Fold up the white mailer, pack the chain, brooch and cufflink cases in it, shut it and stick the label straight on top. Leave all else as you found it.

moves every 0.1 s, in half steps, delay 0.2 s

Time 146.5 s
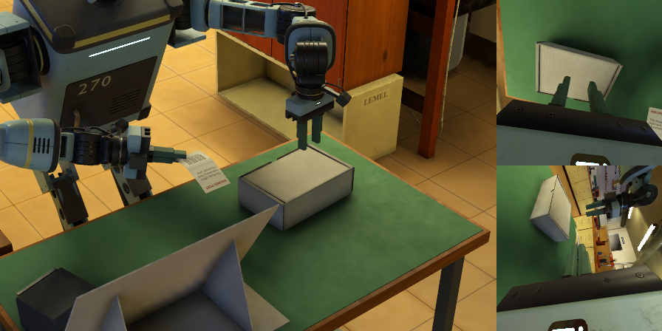C532 R470733643598519511518402502000e346696610 L537736659500600500427500432034e532695735

R592492583500504504500e649462526
R594494579500504504500e639472538
R596502573500504504500e633484550
R596514559500504504500
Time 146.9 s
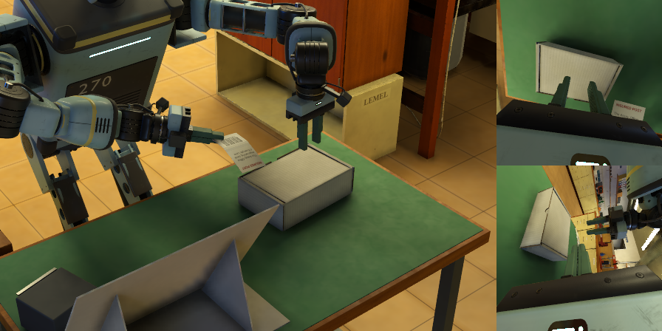C532 R490732661597522507522402501000e379687612 L537736659500600500427500432034e532695735

R593528535
R588530514
R578538504e555540534
R560530502e539530527
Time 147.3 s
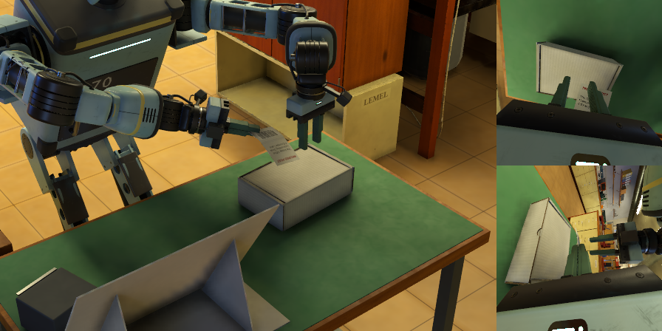C532 R511736671597524504524403501000e403687622 L537736659500600500427500432034e532695735

R528516501e518516512
R506506498
hold
hold
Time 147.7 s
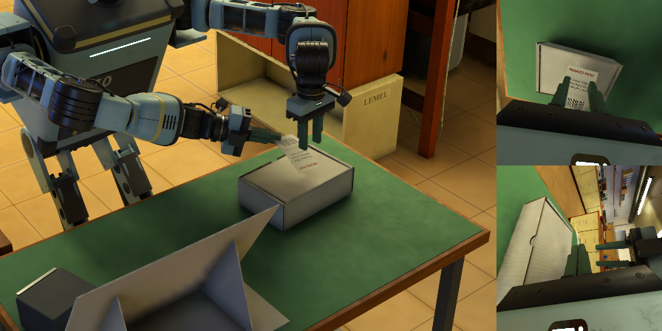C532 R521741672597524505524403501000e412693628 L537737659500600500427500432034e532695735

hold
hold
hold
R498518500 L500526500
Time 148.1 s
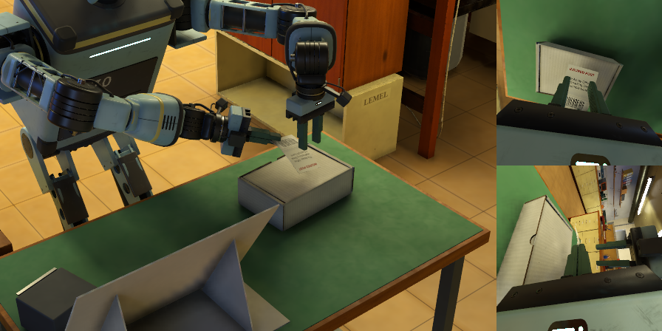C532 R521741672597524505524403501000e412694628 L537736659500600500427500432034e532695735

R500536500 L500556498
R500546500 L502582498
R500542500 L504590498
R498536500e500526502 L502574500
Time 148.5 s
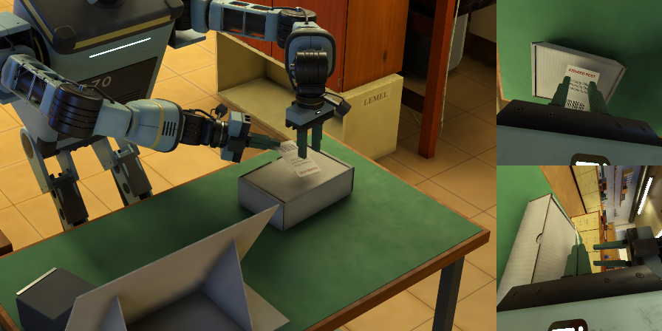C532 R521746672597524505524403501000e412697628 L537744659500600500427500432034e532698735

R498528502e502518504 L500548500
R498522504 L498532500
R498522502 L498528500
L496500504
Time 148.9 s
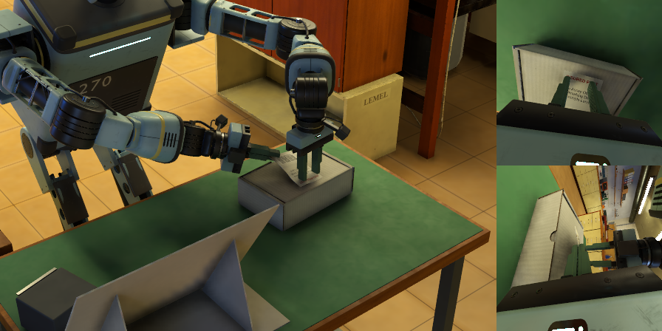C532 R520753672597524505524403501000e412703628 L537758659500600500427500432034e532705735

R502506500 L492482512
L481482522
L473498529
L479520523
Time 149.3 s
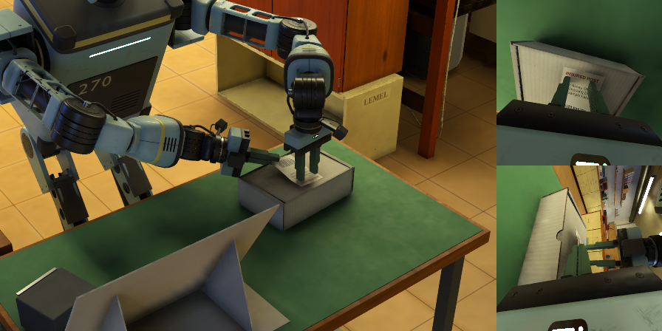C532 R520755672597524505524403501000e412706628 L536757660500600500427500432034e532705737

R500498500500500500514 L492532510
R500494500 L498526502
R500486500
R492492506
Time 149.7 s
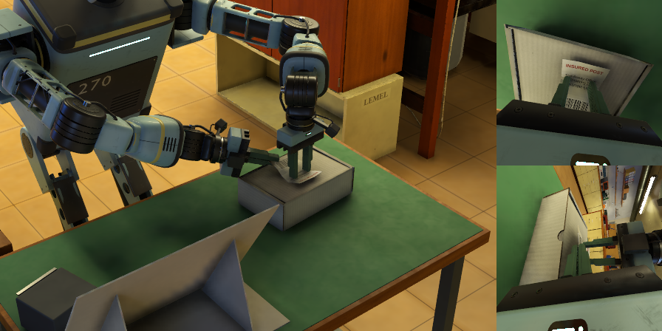C532 R520755672597524505524403501008e412706629 L532760664500600499427500432034e534706741

R484498512
R478500515
R478500513
R472496509e492488492
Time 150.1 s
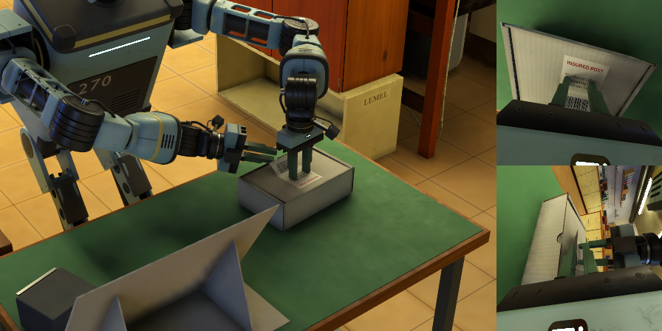C532 R518753674597524505524403501014e412705628 L532760664500600499427499432034e534707741

R462494507
R456490501
R456488497
R474492497
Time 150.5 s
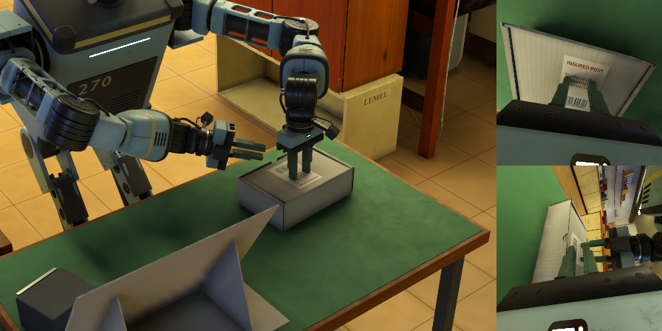C532 R510753677597524505524403501014e410703626 L532760664500600499427499432034e534707741

R492498500
hold
hold
hold
hold
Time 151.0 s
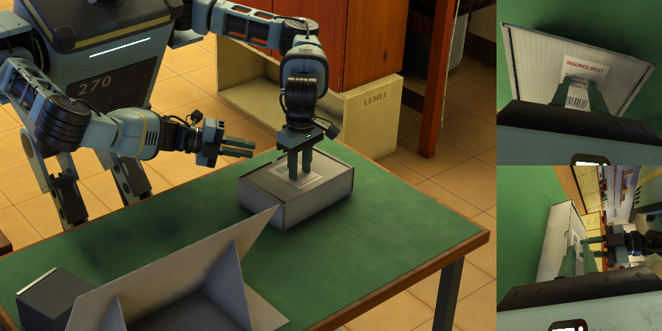C532 R505751676597524505524403501014e406702623 L532760664500600499427499432034e534707741

R502502498
R504502498
hold
R502502500
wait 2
R488480498500500500509 L498492504
R472458499500500500517e482460488 L492474510
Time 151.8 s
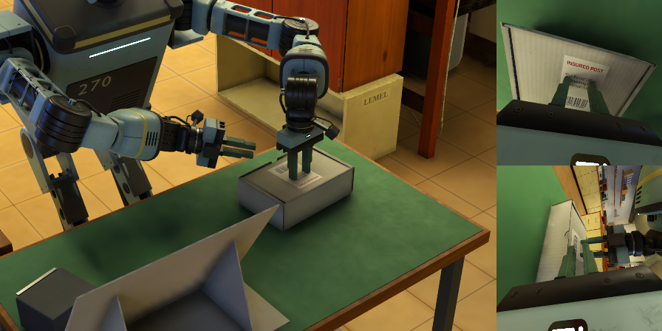C532 R506751676597524505524403501014e406702623 L532760664500600499427499432034e534707741

R464448501e478448485 L479476523
R462448503500500500508 L469496533
R464450501 L477522525
R466448499500500500508 L492528510
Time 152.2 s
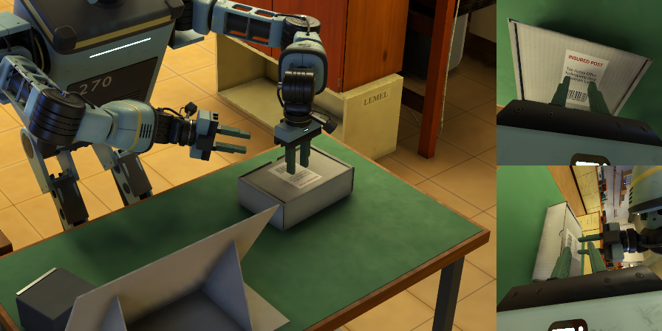C532 R501744676597524505524403501031e403696621 L530757666500600500427500432034e535706743

R466448499 L496504506
R464448501500498500508e470450493 L492474510
R464450503 L479478521e506486516
R468454501 L471496531
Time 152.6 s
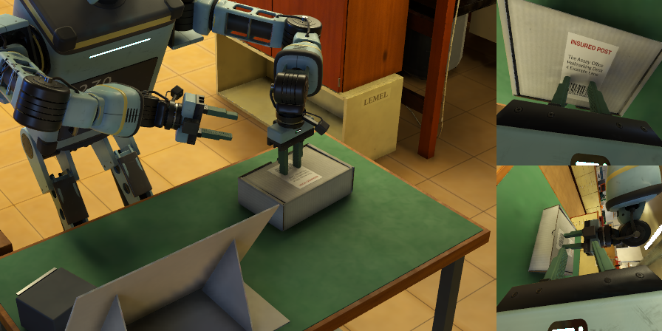C532 R493733676597524505524403501047e397687619 L527760670500600500427500432034e536708746

R482472500 L479518523
R494494500 L490532512
L500496500
L506450498500500500512
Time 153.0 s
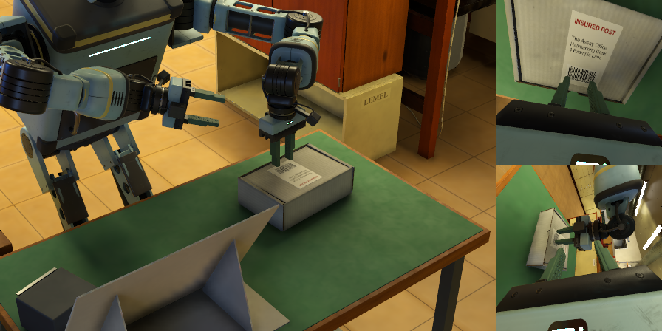C532 R486724676597524505524403501055e391678618 L522759675501600500427500432034e537707750

L522416497
R500500500 L538404495500500500526
L550404493
L554408491500500500510
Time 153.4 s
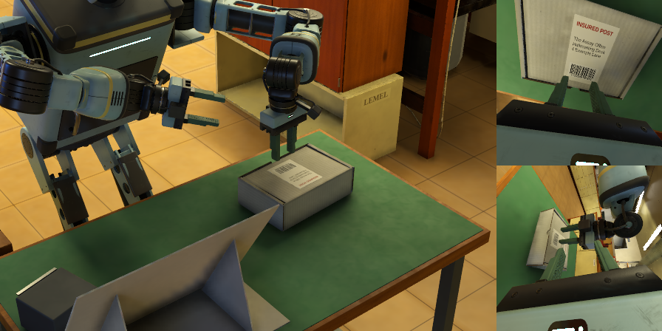C532 R486724676597524505524403501055e391678618 L524751675501600500427500432046e538703750

L550420491
L538436493e494458488
L522466497502500500500e496468494
L508488500
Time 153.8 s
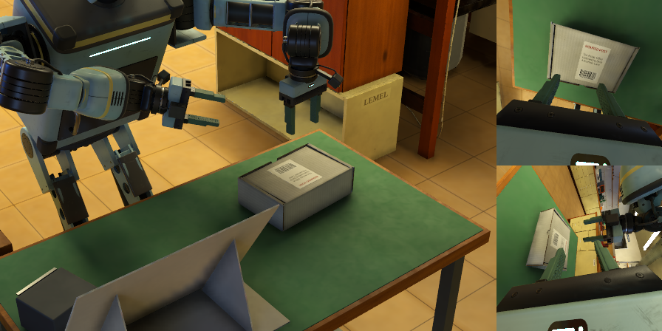C532 R487724676597524505524403501055e391678618 L535731673500600499427500432069e537694748

hold
hold
hold
hold
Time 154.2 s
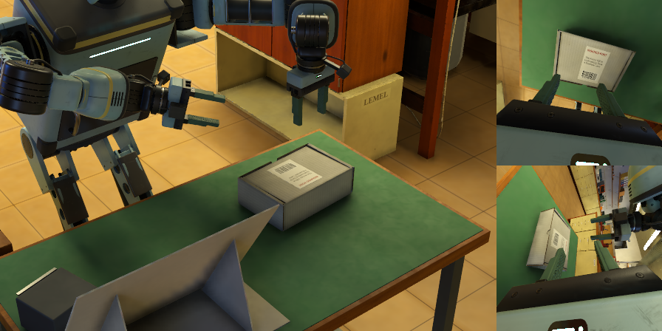C532 R487724676597524505524403501055e391678618 L538726673500600500427500432069e537690747

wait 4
R498498502 L502500500
hold
R500500500
hold
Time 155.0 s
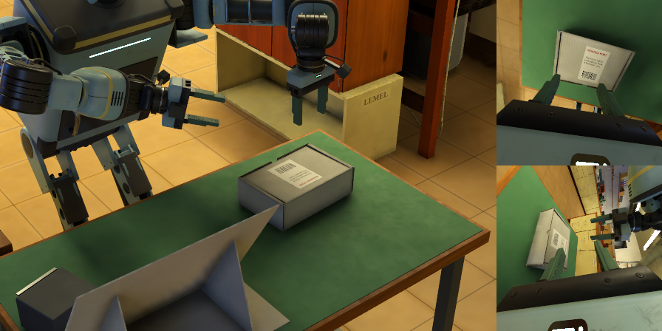C532 R486724676597524505524403501055e391678618 L538726673500600500427500432069e537690748

hold
hold
hold
hold
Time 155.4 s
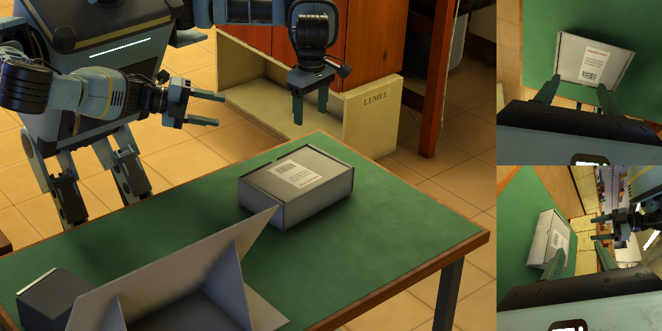C532 R486724676597524505524403501055e391678618 L538726673500600500427500432069e537690748

hold
hold
hold
hold
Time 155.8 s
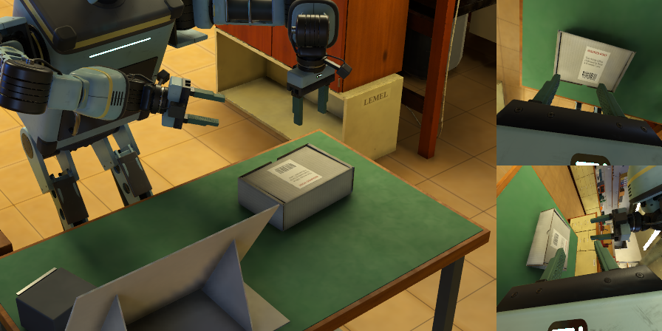C532 R486724676597524505524403501055e391678618 L538726673500600500427500432069e537690748

done
